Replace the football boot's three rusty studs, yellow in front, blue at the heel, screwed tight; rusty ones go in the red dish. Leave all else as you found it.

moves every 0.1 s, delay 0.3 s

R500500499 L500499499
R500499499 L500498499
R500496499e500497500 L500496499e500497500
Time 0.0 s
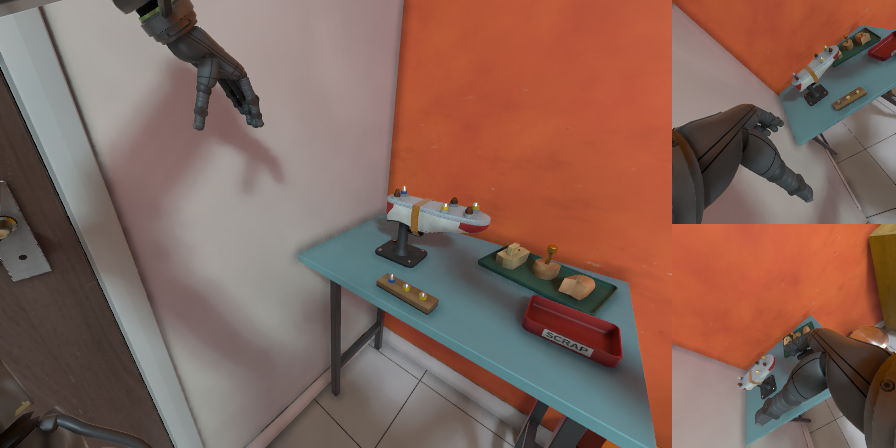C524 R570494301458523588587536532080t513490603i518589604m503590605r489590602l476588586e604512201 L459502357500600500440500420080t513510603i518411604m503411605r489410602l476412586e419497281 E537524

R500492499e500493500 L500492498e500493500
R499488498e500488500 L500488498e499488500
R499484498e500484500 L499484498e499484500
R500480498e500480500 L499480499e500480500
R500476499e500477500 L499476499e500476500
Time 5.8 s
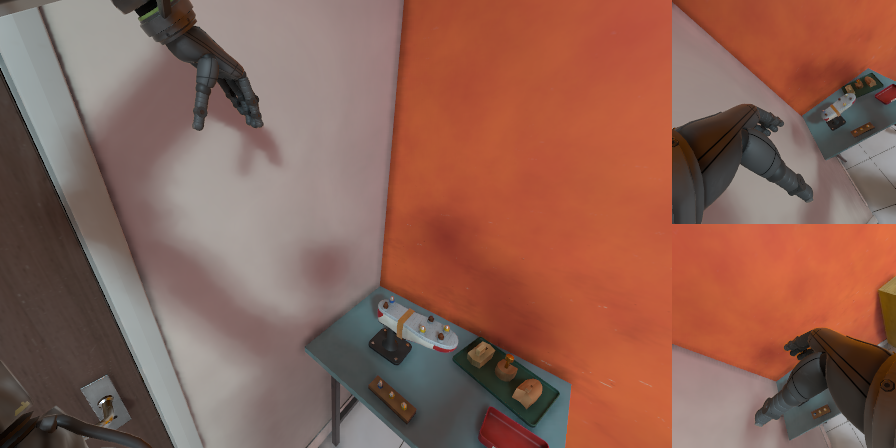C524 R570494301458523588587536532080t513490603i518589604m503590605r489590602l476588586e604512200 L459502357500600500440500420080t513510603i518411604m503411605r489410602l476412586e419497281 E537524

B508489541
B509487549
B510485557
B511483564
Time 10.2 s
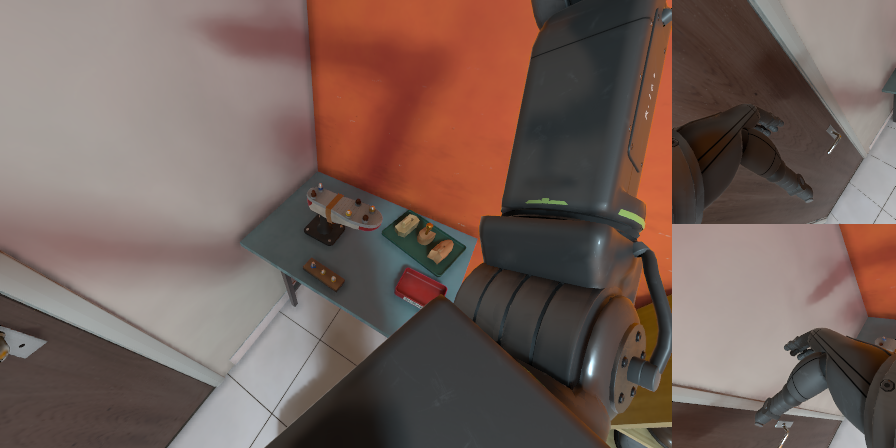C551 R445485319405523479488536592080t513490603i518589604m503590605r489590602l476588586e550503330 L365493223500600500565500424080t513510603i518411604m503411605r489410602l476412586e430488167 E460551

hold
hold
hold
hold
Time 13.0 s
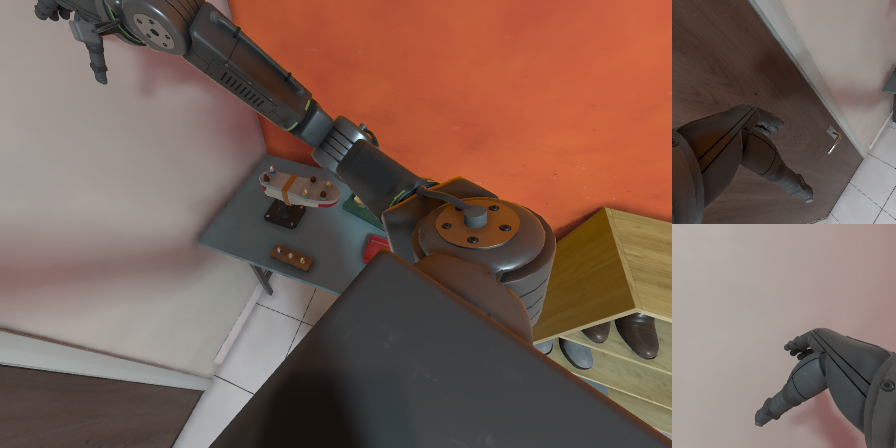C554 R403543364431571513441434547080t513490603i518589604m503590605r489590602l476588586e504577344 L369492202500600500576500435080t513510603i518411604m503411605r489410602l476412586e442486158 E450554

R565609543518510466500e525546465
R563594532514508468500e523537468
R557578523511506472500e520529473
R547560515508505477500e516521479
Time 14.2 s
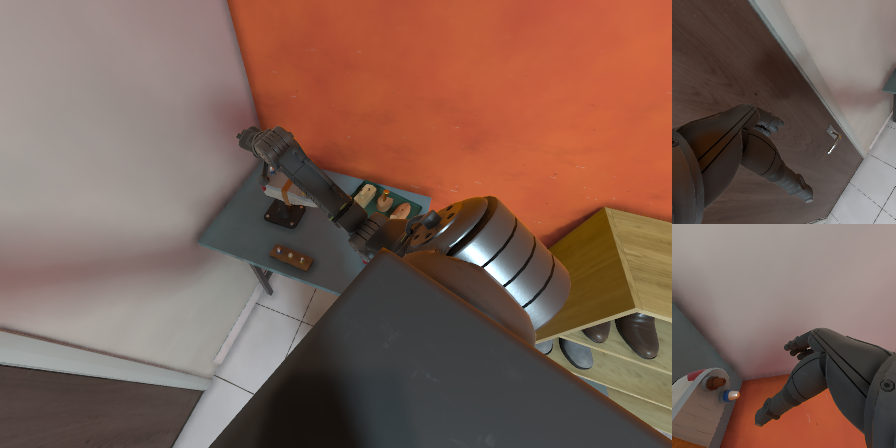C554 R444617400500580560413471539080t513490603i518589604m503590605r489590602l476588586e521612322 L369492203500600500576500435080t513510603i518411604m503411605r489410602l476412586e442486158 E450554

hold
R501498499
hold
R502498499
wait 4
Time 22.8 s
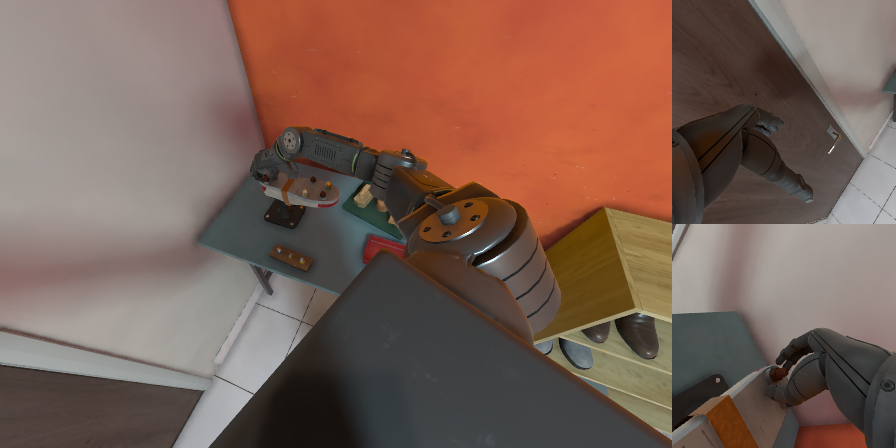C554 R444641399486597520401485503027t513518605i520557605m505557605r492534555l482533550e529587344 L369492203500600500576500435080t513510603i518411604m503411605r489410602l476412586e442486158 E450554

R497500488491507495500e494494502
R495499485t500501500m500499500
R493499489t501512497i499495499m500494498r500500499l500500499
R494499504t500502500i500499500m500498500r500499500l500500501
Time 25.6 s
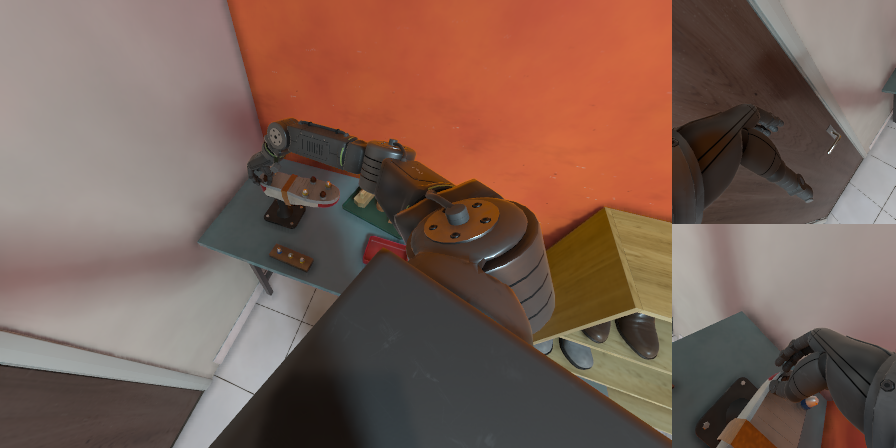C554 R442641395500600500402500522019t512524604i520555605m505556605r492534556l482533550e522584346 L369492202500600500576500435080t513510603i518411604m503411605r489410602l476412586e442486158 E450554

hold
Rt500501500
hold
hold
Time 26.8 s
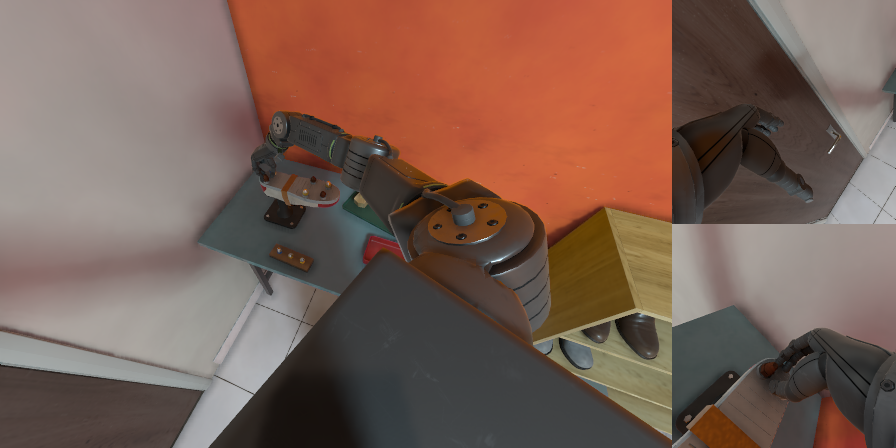C554 R444641403500600499402500522019t513523604i520555605m505555605r492534556l482533550e515582346 L369492202500600500576500435080t513510603i518411604m503411605r489410602l476412586e442486158 E450554

R511499491
R504498480
R498499469
R492499465
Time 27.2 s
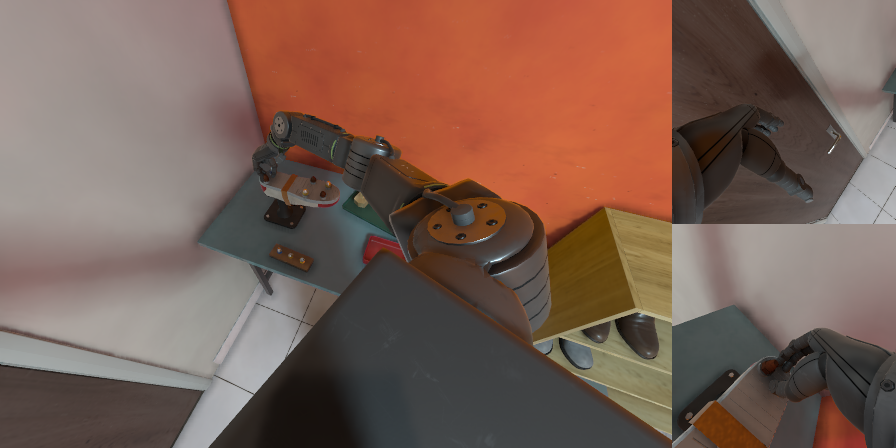C554 R446641403500600500402500522019t513524604i520555605m505555605r492534556l482533550e517582346 L369492202500600500576500435080t513510603i518411604m503411605r489410602l476412586e442486158 E450554

R487499477i501494499
R479499487
R481499505i500493498m505498499
R489498518i499495499m505500500
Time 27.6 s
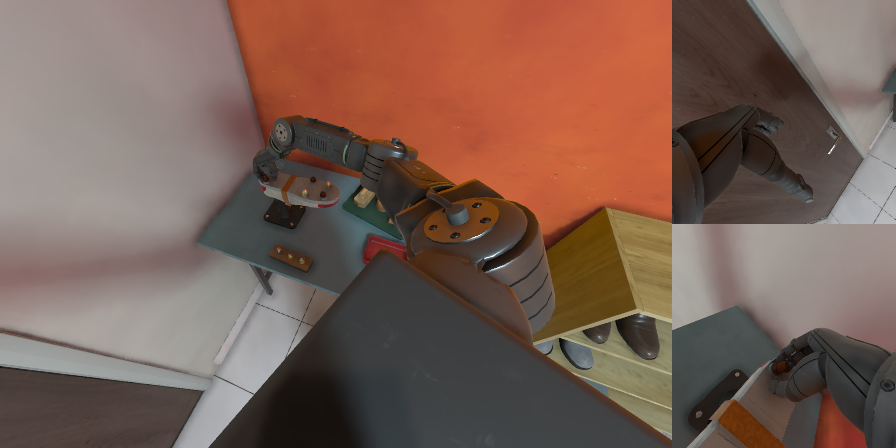C554 R446641397500600502403500523023t513524604i520561606m502557606r492534556l482533550e525583345 L369492202500600499576500435080t513510603i518411604m503411605r489410602l476412586e442486156 E450554

R508497523i499499500m503501500
R521499516i500502501m500500501
R519501500t497507499
R511501484m499500500
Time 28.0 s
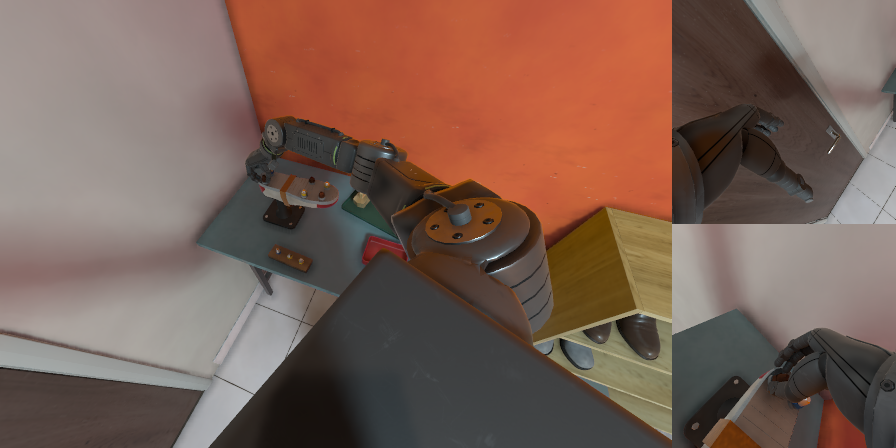C554 R441641398500600501403500522022t514519605i520553604m505555605r492534556l482533550e517583345 L368492202500600500576500435080t513510603i518411604m503411605r489410602l476412586e441487157 E450554

R501500471t500501500i500501500
R495499467e520503500
R487499477i499494499
R479499487
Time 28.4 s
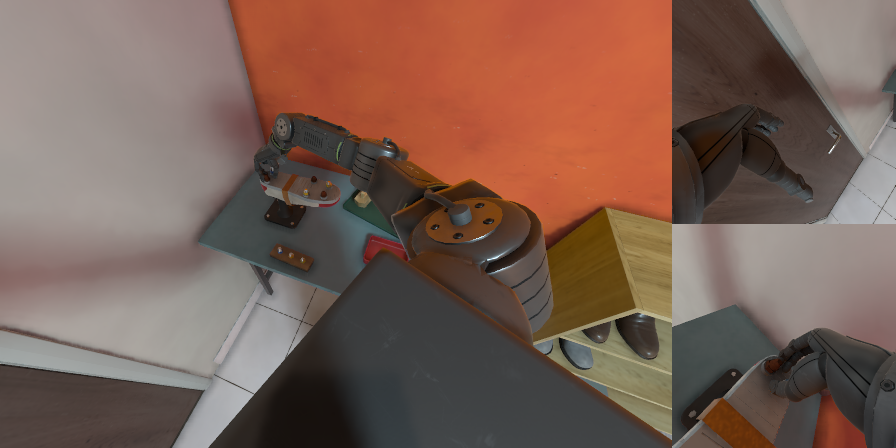C554 R446641401500600500402500522020t512524604i520557606m505555606r492534556l482533550e521583345 L369492203500600500576500435080t513510603i518411604m503411605r489410602l476412586e442486157 E450554

R481499505i499493498
R489498518i499495499
R509497524i500499500m502501500
R521499516i500502500
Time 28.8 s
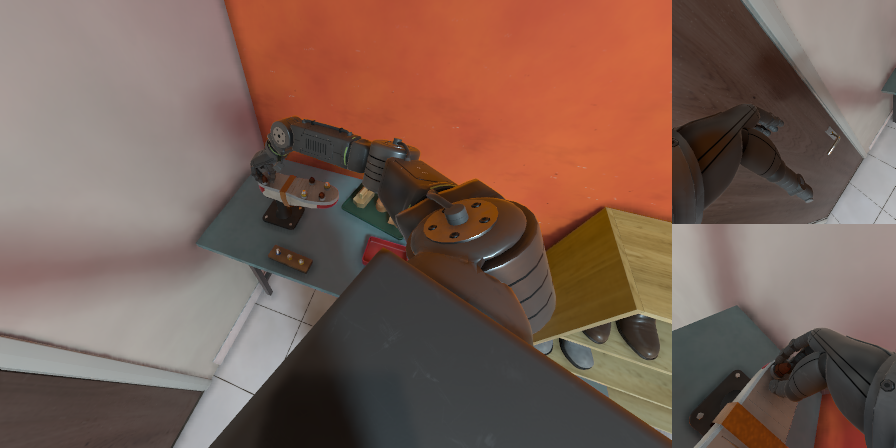C554 R444641395500600502403500524019t513524604i520557606m501554605r492534556l482533550e523583344 L369492202500600499576500435080t513510603i518411604m503411605r489410602l476412586e441486155 E450554

R519501501t497507499i500503501
R511501484
R501499471t500501500
R494498466
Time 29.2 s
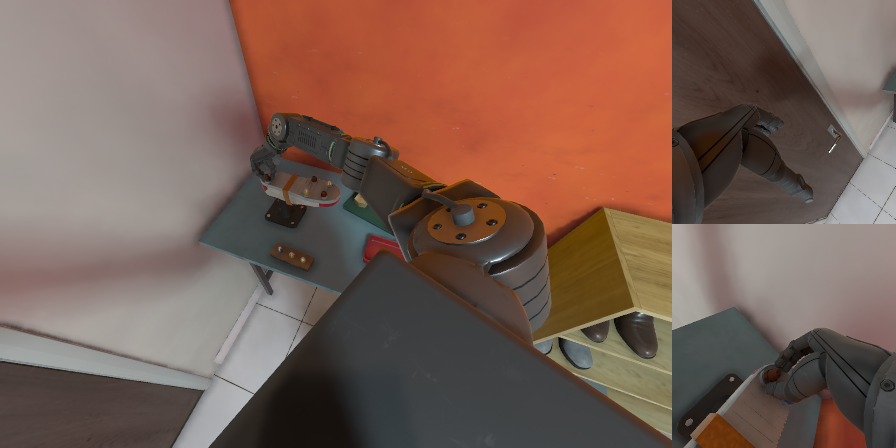C554 R445640403500600501402500522020t514521605i520553605m506555605r492534556l482533550e517582347 L368493203500600500576500435080t513510603i518411604m503411605r489410602l476412586e443486159 E450554

R486499476t500499500i501494499
R479499487i500491498m502498500
R481499505i500492498
R488498517i499495498m504501501
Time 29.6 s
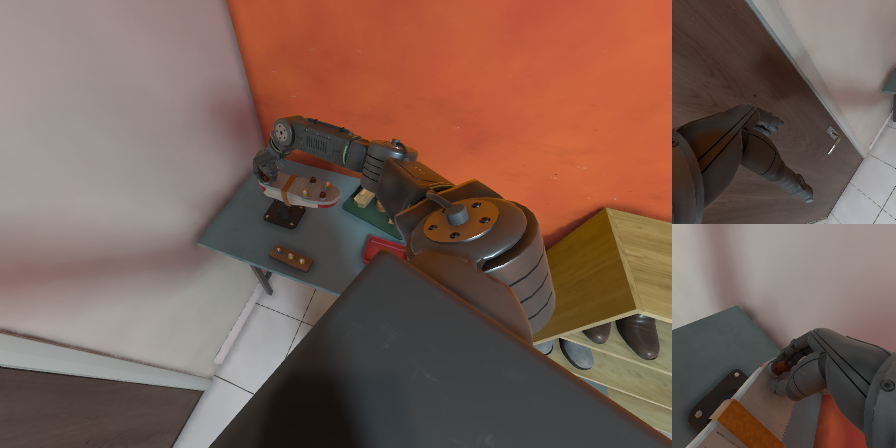C554 R446641397500600502403500523023t513524605i520562607m503557605r492534556l482533550e525584345 L369492202500600499576500435080t513510603i518411604m503411605r489410602l476412586e442486156 E450554

R500497520i500499500m503502501
R508499515t499505499i500502501m501501500
R509501509t497509499i500503501
Rt497510498
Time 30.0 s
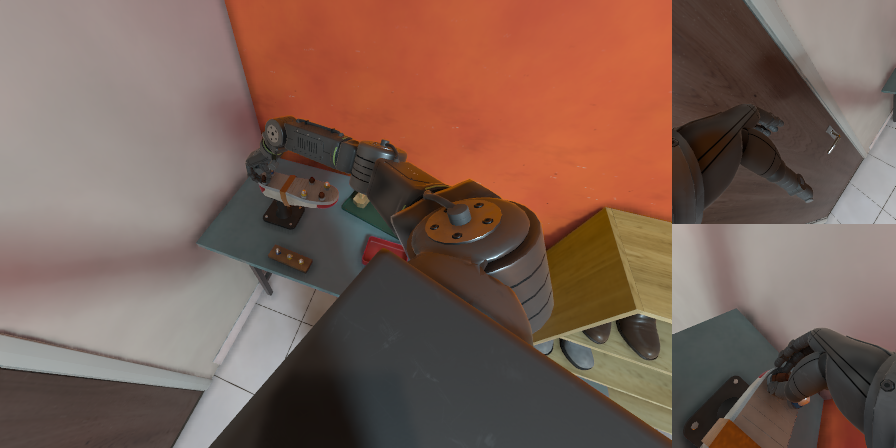C554 R441641398500600501403500523022t514519605i520553605m505555605r492534556l482533550e516583345 L368492202500600500576500435080t513510603i518411604m503411605r489410602l476412586e441487157 E450554

Rt499504499
Rt500499500
hold
hold
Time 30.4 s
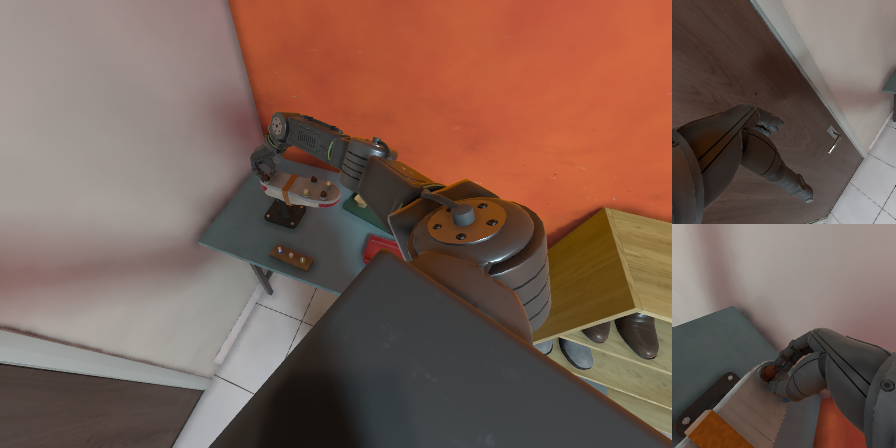C554 R444641403500600500402500522018t512524605i520555605m506555605r492534556l482533550e514582345 L368492203500600500576500435080t513510603i518411604m503411605r489410602l476412586e442486157 E450554

hold
hold
hold
hold
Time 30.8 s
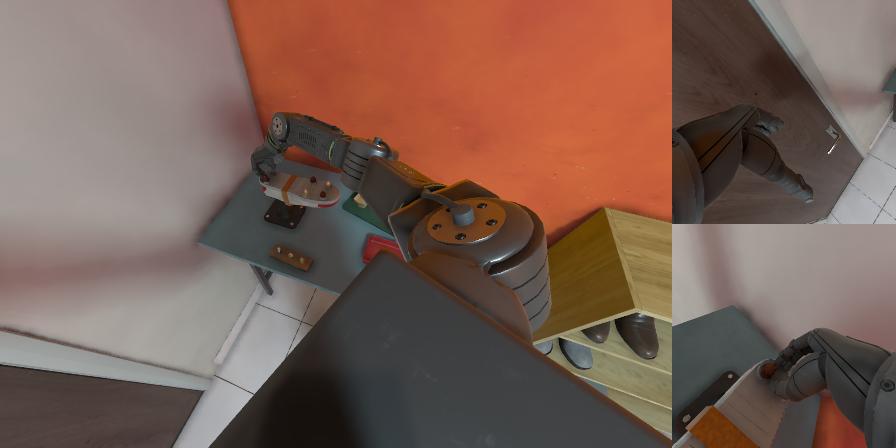C554 R444641403500600500402500522019t512523604i520555605m506555605r492534556l482533550e515582346 L369492202500600500576500435080t513510603i518411604m503411605r489410602l476412586e442486158 E450554

R503499497t500498500i500502500m500502500
R505500496
R504500494i500502500
R502500491
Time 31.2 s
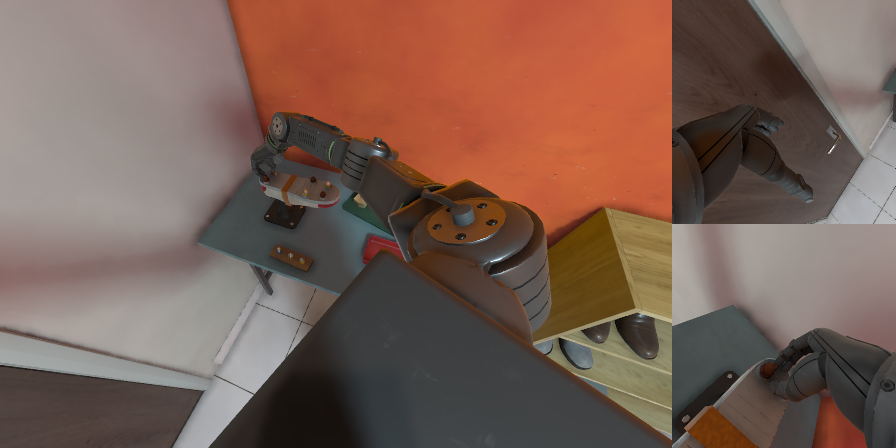C554 R444641403500600500402500522019t512523604i520555605m506555605r492534556l482533550e515582345 L369492202500600500576500435080t513510603i518411604m503411605r489410602l476412586e442486157 E450554

R500500489
R499499488500501500500
R499498490504507499500e516500503
R500498493508514498500
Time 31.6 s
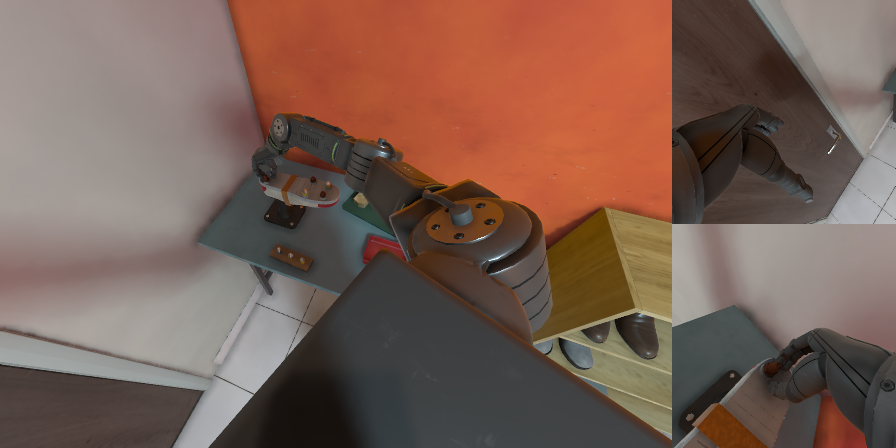C554 R445641402500600500402500522023t512521605i520557605m506557605r492534556l482533550e517583345 L369492202500600500576500435080t513510603i518411604m503411605r489410602l476412586e442486158 E450554

R500498495511519497500
R500498496512521497500
R500498496512521497500
R499499497512522497500
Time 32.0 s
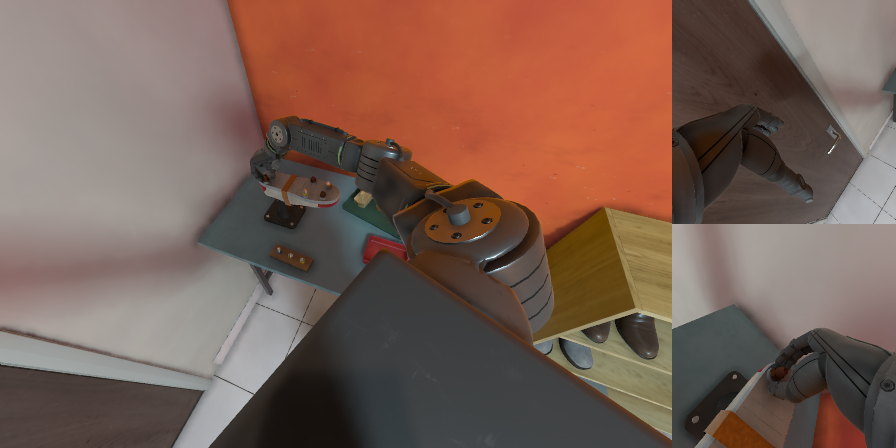C554 R444641399502600504404501528023t512521604i520557605m506557605r492534556l482533550e523583346 L369492202500600500576500435080t513510603i518411604m503411605r489410602l476412586e442486158 E450554

R499499497513522497500
R499499498513522497500
R499498498514522497500
R500499498514522497500
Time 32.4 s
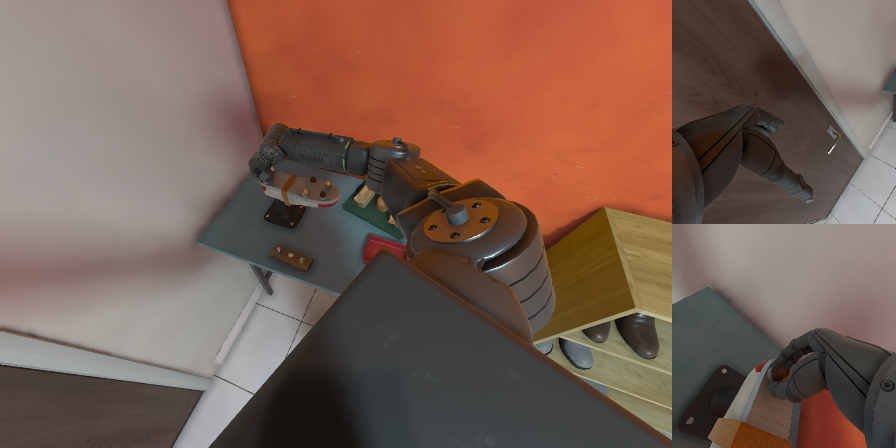C554 R444641398508598516413499550023t512521605i520557605m506557605r492534556l482533550e526584346 L369492203500600500576500435080t513510603i518411604m503411605r489410602l476412586e442486158 E450554

R500499499514522496500
R500500499513522496500
R499500499513522496500
R499501498513522496500
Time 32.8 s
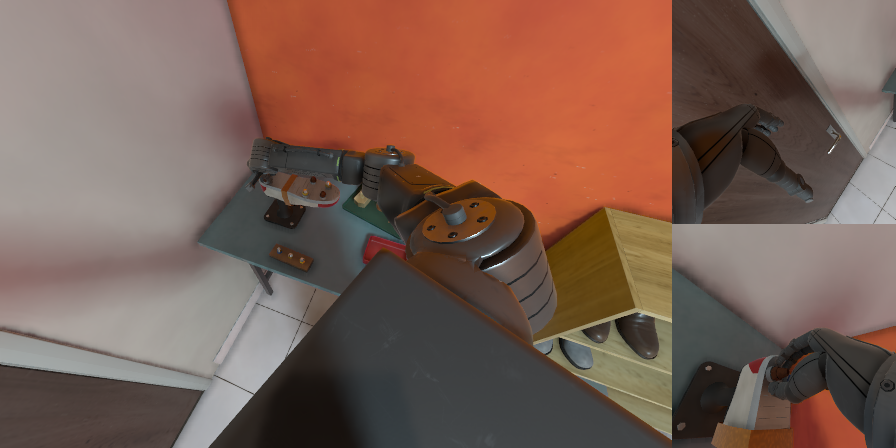C554 R444640398517595527428493569023t512521605i520557605m506557605r492534556l482533550e524587344 L369492203500600500576500435080t513510603i518411604m503411605r489410602l476412586e442486158 E450554

R499501498513522496500
R500501498513522496500
R498500499513522497500e460510479
R498500499513521497500e457521465
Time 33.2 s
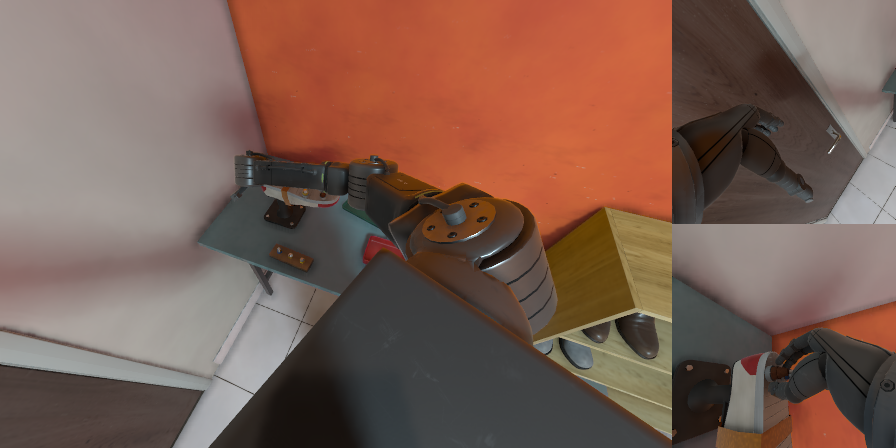C554 R444640398529589535446485583023t512521605i520557605m506557605r492534556l482533550e516590341 L369492203500600500576500435080t513510603i518411604m503411605r489410602l476412586e442486158 E450554

R500502499509515497500e466521467
hold
R504503498
hold
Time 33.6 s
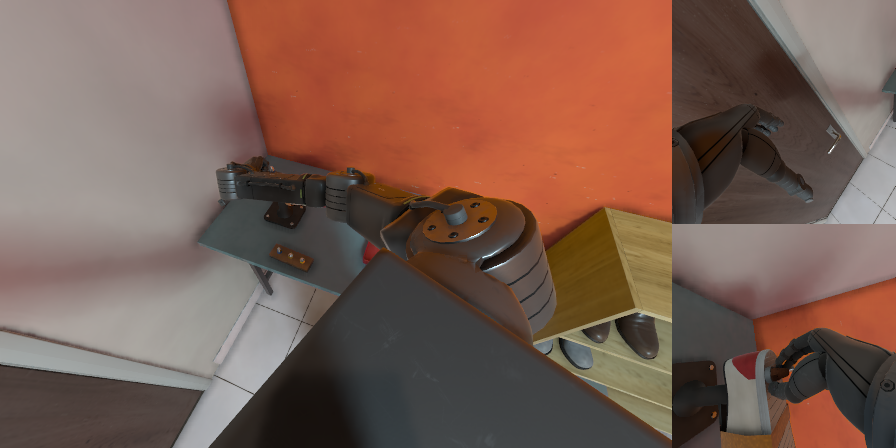C554 R444640399541583539467473591023t512521605i520557605m506557605r492534556l482533550e504594335 L369492202500600500576500435080t513510603i518411604m503411605r489410602l476412586e442486158 E450554

hold
Rt501502500i500497500m500497500
Rt501504500i500495500m500495500
Ri500495500
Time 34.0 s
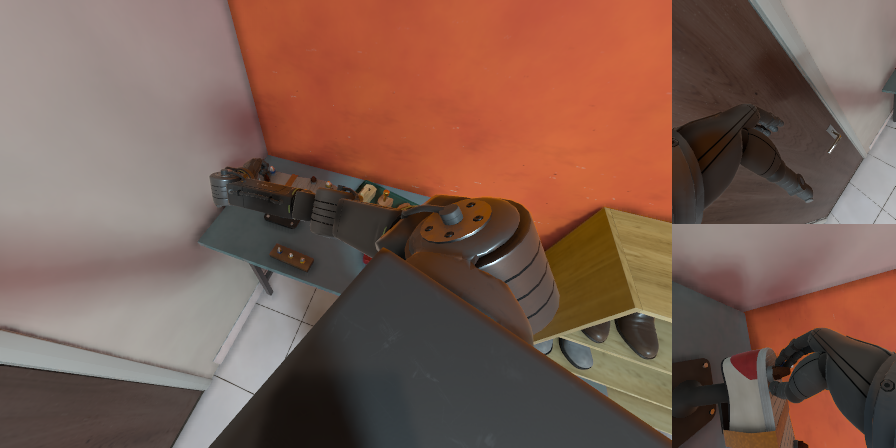C554 R444641398545580539473471592022t512523604i520557605m506557605r492534556l482533550e500598330 L369492202500600500576500435080t513510603i518411604m503411605r489410602l476412586e443486158 E450554

Rt501504500m500495500
Rt500503501i500500499m500499500
Rt501509497i499494498m499495498r500500499l501500499
Rt503524490i498486495m499488494r500500498l501500498
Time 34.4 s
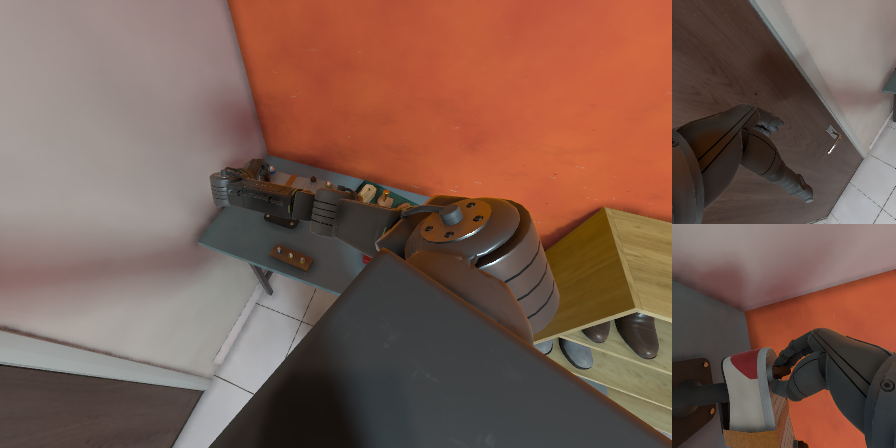C554 R444641398545580539473471592016t512525604i520555606m506554605r492534556l482533550e500598329 L369492203500600500576500435080t513510603i518411604m503411605r489410602l476412586e442486158 E450554

Rt506536478i497478491m499481489r500500497
R501500500500499500500l501500498
R501500500500492500500t505528484i495482493m500487493r500500498l500500498
R501500500500484500500t505528484m502495498r500500498
R502501501500478500500i491484493m502498500r500500498l500500498
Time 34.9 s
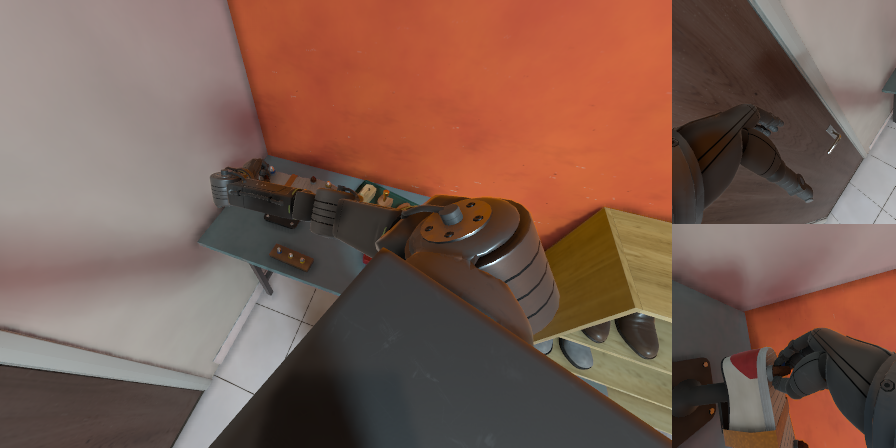C554 R444641398545580539473471592007t511531603i522553605m504549604r492534554l482533548e500598329 L369492202500600500576500435080t513510603i518411604m503411605r489410602l476412586e442486158 E450554

R502501502500475500500t505530483i493477490m501493497r500500498
R502501502500474500500t504531481i494474488m501491495r500500498l500501498
R501501501500474499500r500500498
R501501502500474499500t502532479i494472486r500501498
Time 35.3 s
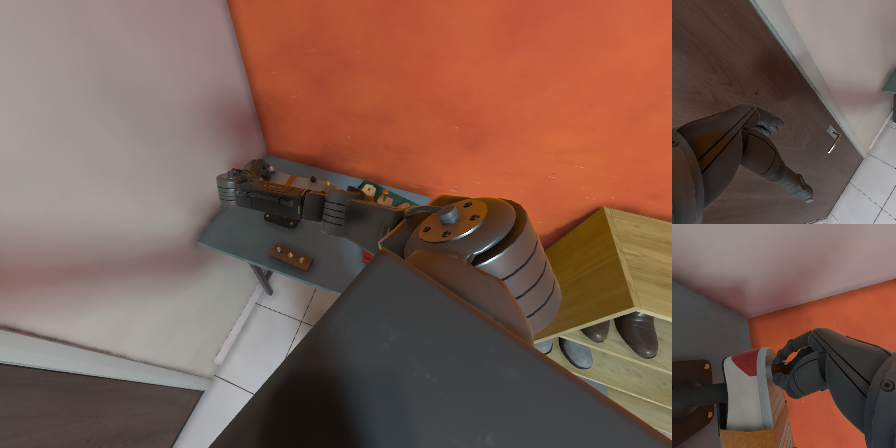C554 R444641398540580544462470588002t513533602i522553605m504543602r492533552l482533546e506600332 L368492203500600500576500435080t513510603i518411604m503411605r489410602l476412586e442486159 E450554

R500503501500473499500
R499503501501473500500t498534478i494470485m499493496l500501499
R499503500501473500500t498535477i492470485r500501499
R499502498500473500500t506534478i492469484l500501499
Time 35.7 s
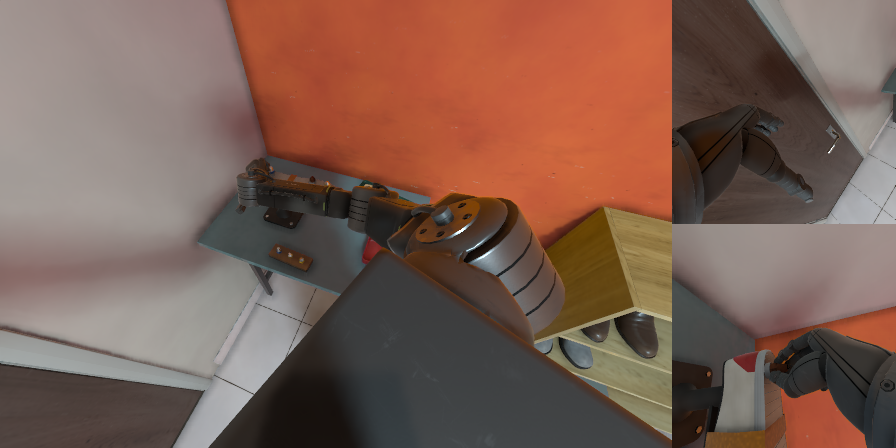C554 R444640399526581553439471574003t518533602i522555606m505542602r492533549l482534545e518601335 L368492203500600500576500435080t513510603i518411604m503411605r489410602l476412586e441486159 E450554

R499502498500474500500t505527485i494476490m499496498
R498503498500480500500t502509497i498492498m500498499
R498503498500487500500t500498500i500500499m500500499r500499501l500499501
R497503498500493500500t500497500i499502499m501501499
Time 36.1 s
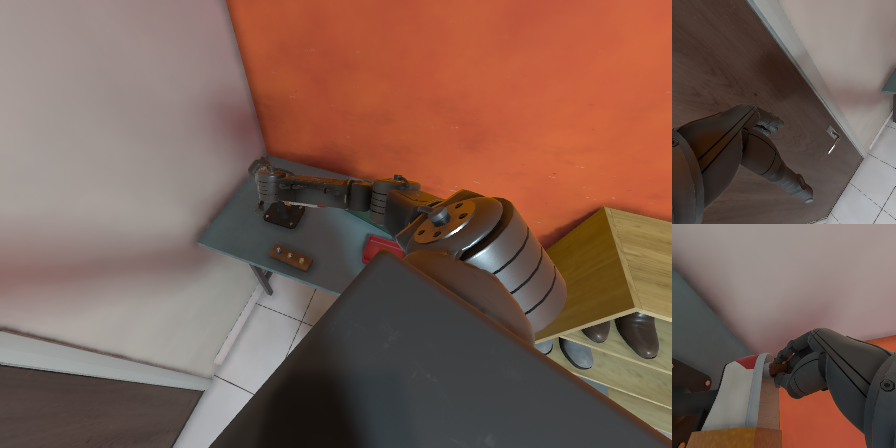C554 R445640399509580559421470553000t510536601i522553606m505540602r492535548l482535544e529598338 L368492203500600500576500435080t513510603i518411604m503411605r489410602l476412586e441486158 E450554

R497503497500495500500t500498500i500501499m500502499
R497502497500496500500t500498500i500502500m501503500
R498501496500496500500t501495500i500505500m501510502r500500501
R498500496500496500500t502491501i499504500m501517504r500500502l501499503
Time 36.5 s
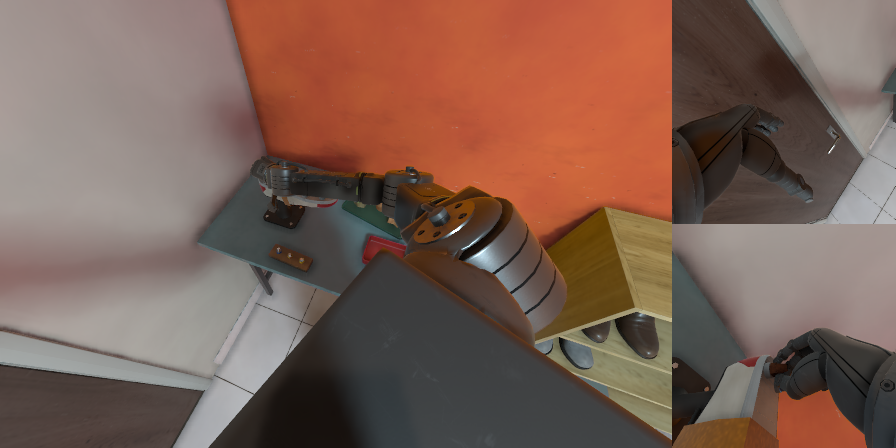C554 R445641399499580560413470538003t511533602i522555606m505541601r492534549l482534544e534595339 L368492203500600500576500435080t513510603i518411604m503411605r489410602l476412586e441486158 E450554

R498500496498496500500t503489502i498501500m501520505r499501504
R498498497493495498500t501494502m500520505l500500503
R500496500486494497500m500508502r500500503l500500502
R501496501481493496500t501498501m499498500r500499503
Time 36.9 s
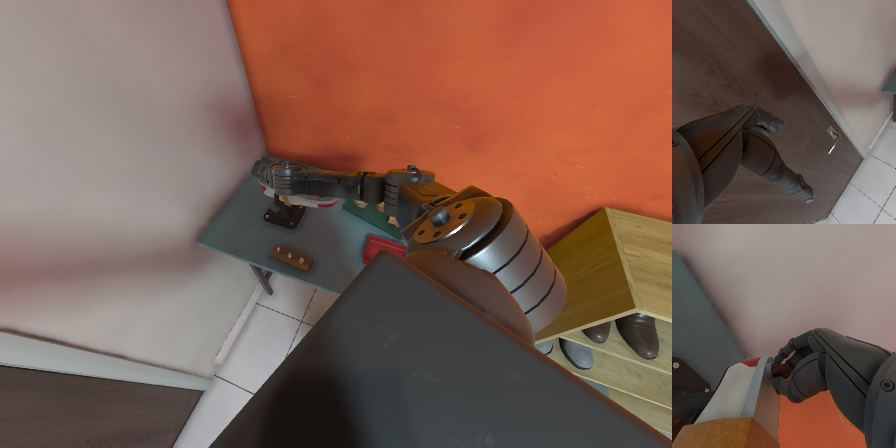C554 R445641399497580560411470535012t511527602i522559606m505546601r492534550l482534545e535594339 L368492203500600500576500435080t513510603i518411604m503411605r489410602l476412586e441486158 E450554

R501496502478493496500t501499501m500494500l500499502
R501496502477493496500l500500501
R500496502477493497500l500500501e485471515
R500497502477493497500
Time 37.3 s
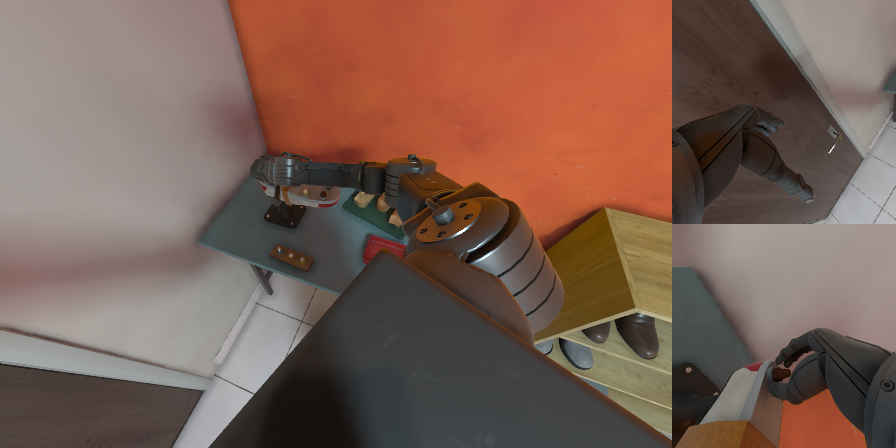C554 R444641399496587550408477532026t512521604i520558606m506563606r492534554l482533548e535589343 L368492203500600500576500435080t513510603i518411604m503411605r489410602l476412586e442486158 E450554

R500498502477493497500
R499498502477493496500
R498499499478493497500
R497499492484494498500
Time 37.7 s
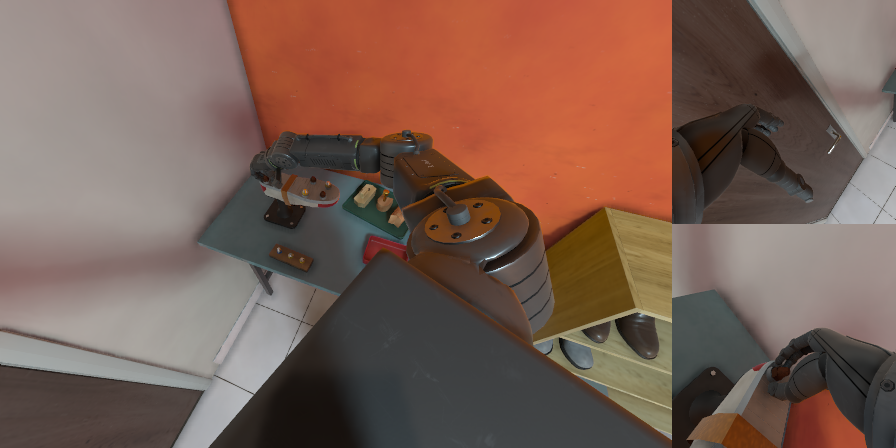C554 R444641399497596526405489529025t512520605i520558606m506558606r492533555l482533549e531579348 L369492203500600500576500435080t513510603i518411604m503411605r489410602l476412586e442486158 E450554

R495499484t500503500i500497500m500498500
R492498486t501509498i499495499m499496499
R490498494t500502500i500498500m500498500
R494499514
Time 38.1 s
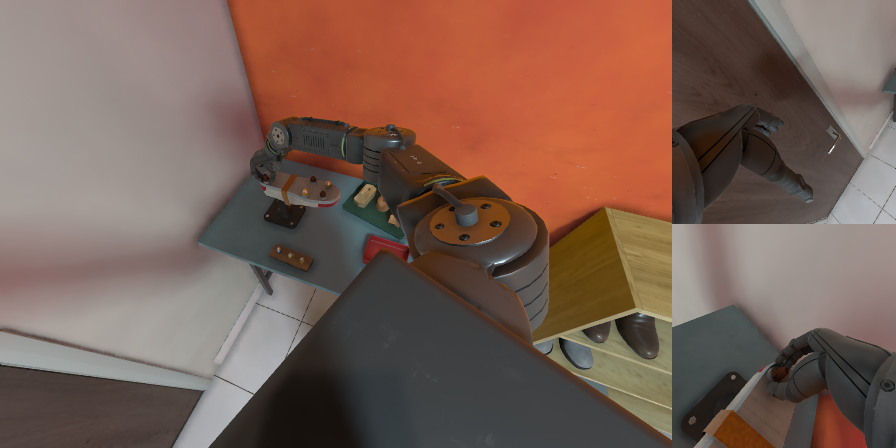C554 R444641398500600502403499524024t512521605i520558606m506558606r492533555l482533550e523578348 L369492203500600500576500435080t513510603i518411604m503411605r489410602l476412586e442486158 E450554

R502499529i500501500
R514500528t500499500
R524500517
R521500501
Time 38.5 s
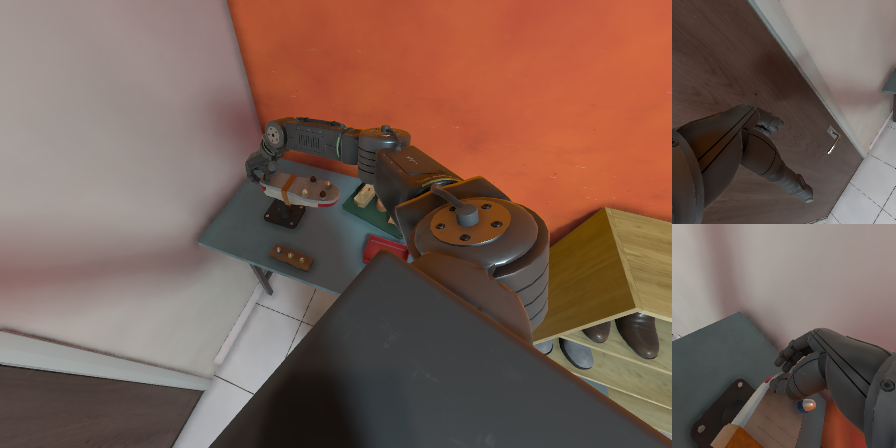C554 R441640398500600500402500522019t515523605i520555606m506555605r492533555l482533550e517578348 L369492202500600500576500435080t513510603i518411604m503411605r489410602l476412586e442486158 E450554

R511501485t489503499
R501500472t497501500e527497504
R495500466t499500500
R488499476t501500500i500495499
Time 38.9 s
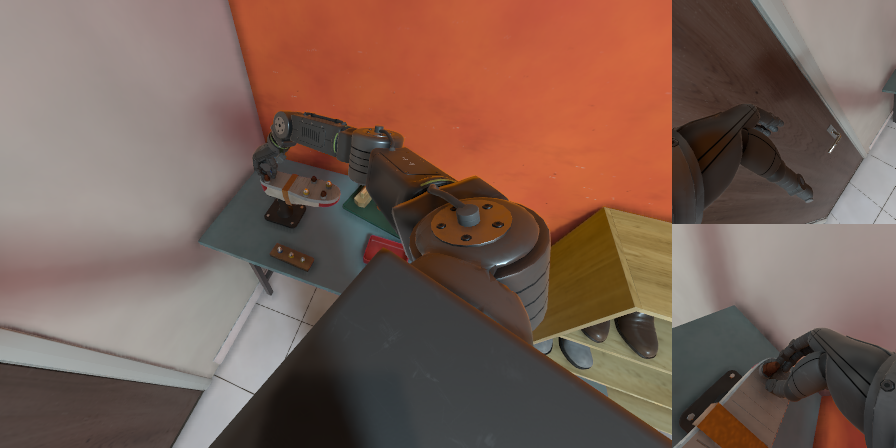C554 R446640403500600500403500522020t515523605i520555605m506555605r492533555l482533550e519578349 L368492203500600500576500435080t513510603i518411604m503411605r489410602l476412586e443486159 E450554

R480499487i500492499
R482499504t501500500i499492499m504498499
R488498517i499494499m504501500
R501498521i499499500
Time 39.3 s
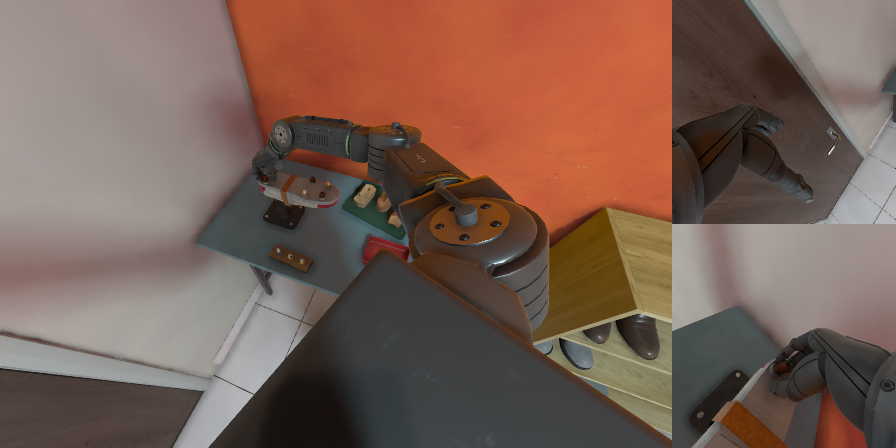C554 R446641396500600501403500524022t512523604i521560606m501557606r492533555l482533550e526577347 L369492202500600499576500435080t513510603i518411604m503411605r489410602l476412586e442486156 E450554

R508500515i500502500
R509501508t498508498
Rt499508498
Rt500502499i500501500
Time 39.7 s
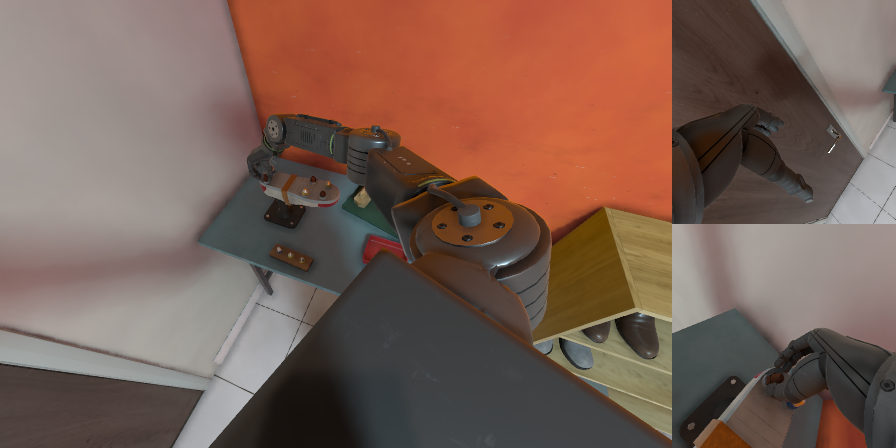C554 R442640402500600500403500522024t514517605i520552605m506555605r492533555l482533550e515578348 L368492202500600500576500435080t513510603i518411604m503411605r489410602l476412586e442487159 E450554

Rt500500501
Rt500498501
hold
hold
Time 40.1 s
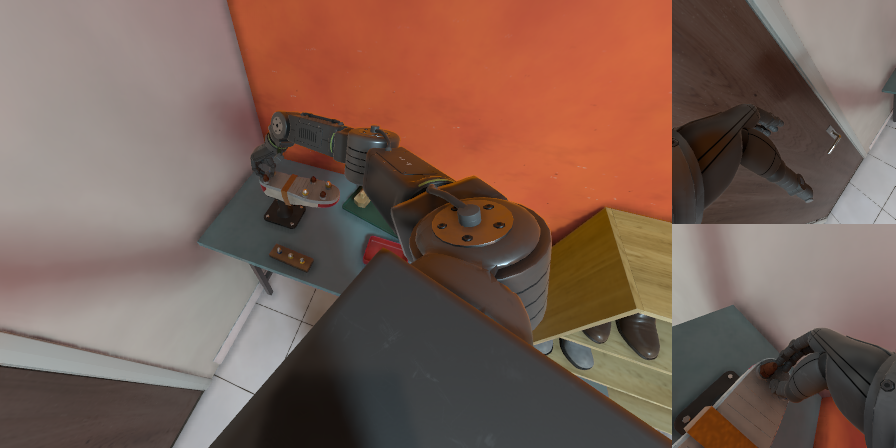C554 R444641402500600500402500522017t513525604i520555605m506555605r492533555l482533550e515578346 L369492203500600500576500435080t513510603i518411604m503411605r489410602l476412586e442486157 E450554

hold
hold
hold
R508499500
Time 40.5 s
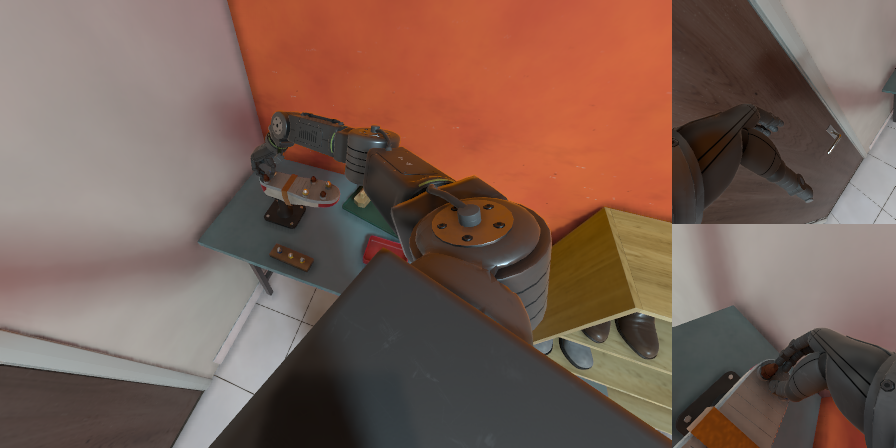C554 R444641403500600500402500522019t512523604i520555605m506555605r492533555l482533550e516578348 L369492202500600500576500435080t513510603i518411604m503411605r489410602l476412586e442486158 E450554

R514499500
R512499491
R504500479
R498500470
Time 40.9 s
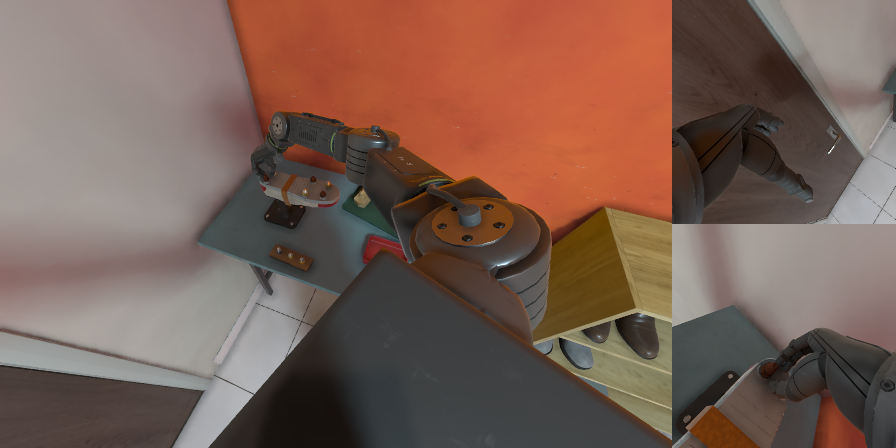C554 R444641403500600500402500522019t512523605i520555605m506555605r492533555l482533550e516578347 L369492202500600500576500435080t513510603i518411604m503411605r489410602l476412586e442486158 E450554

R492500466i501498500
R486500474i501494499
R480499486i501493499m501499500
R482498504i500492499
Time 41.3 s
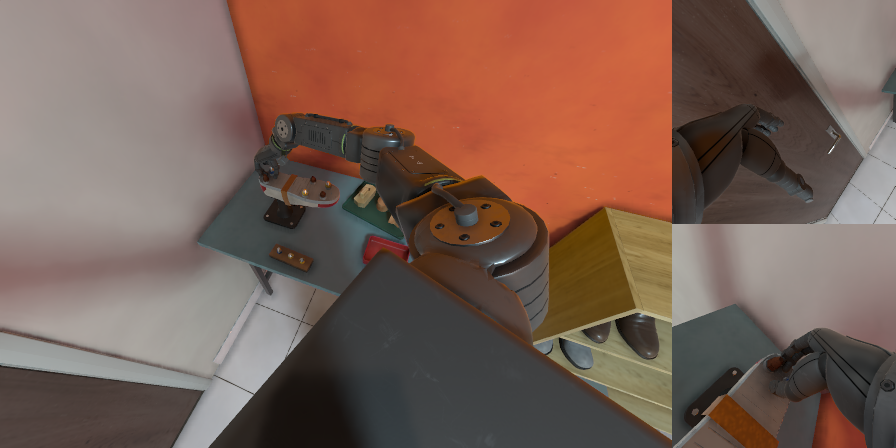C554 R446641399500600500403500523022t512523605i518560606m506555605r492533555l482533550e523578347 L369492202500600500576500435080t513510603i518411604m503411605r489410602l476412586e442486157 E450554

R490498517i500494499m503501501
R507497521i500499500m503503501
R520500515t499505499i500502500m501501500
R519502500t498507499e523498503
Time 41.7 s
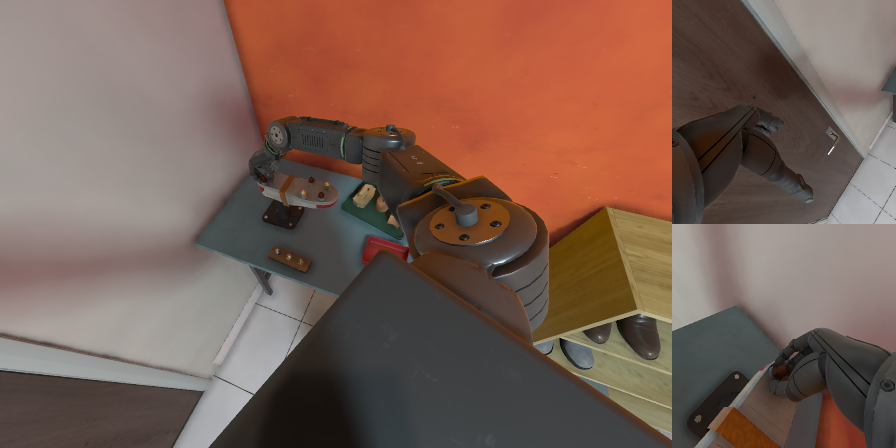C554 R442641396500600500403500523018t512523605i520555605m503553604r492533555l482533550e520578346 L369491202500600499576500435080t513510603i518411604m503411605r489410602l476412586e441486155 E450554

R511501484e530498505
R501499471t500501500e527497504
R495499466t500499500
R487499477500500500500i500495499
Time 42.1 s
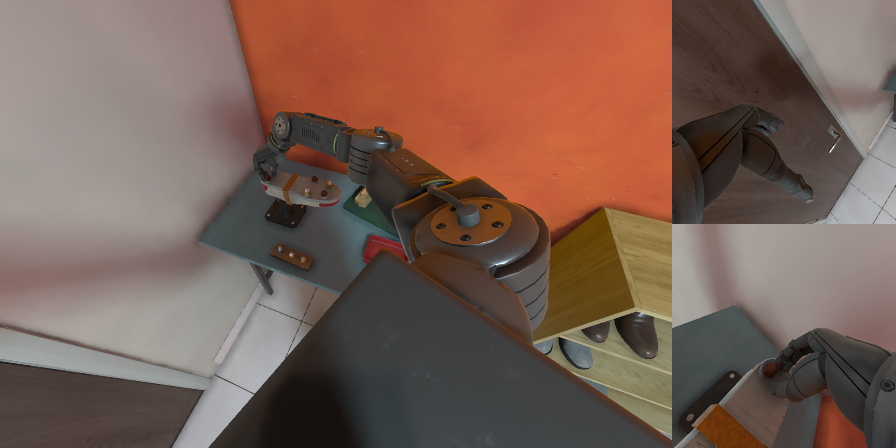C554 R446641403500600500403500522019t513523604i520555605m506555605r492533555l482533550e519578348 L368493203500600500576500435080t513510603i518411604m503411605r489410602l476412586e443486159 E450554

R479500487i499492499
R481499505i499493499m505497500
R489498518i499495499
R508497522i500499500m502502501
